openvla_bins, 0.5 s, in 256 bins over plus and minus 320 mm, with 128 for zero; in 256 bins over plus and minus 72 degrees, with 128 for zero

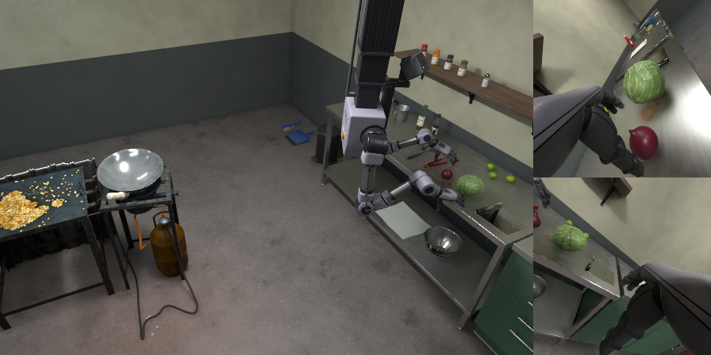R 934 146 2003, 33 77 54, 93 -36 -5, 96, tips 15 -9 124, 26 102 125, 5 102 125, -16 102 122, -39 99 105. L 1124 -95 2462, 34 76 55, -76 -12 63, 93, tips 15 7 124, 25 -101 125, 5 -101 125, -16 -101 122, -39 -98 105. Base. Camera 1595, 1 -80 -59

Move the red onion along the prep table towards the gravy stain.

128 128 128 128 128 128 255 128 128 128 128 128 128 128 128 128 128 128 128 128 128 128 122 107 114 128 128 128 248 128 128 128 128 128 128 128 128 128 128 128 128 128 128 128 128 128 128
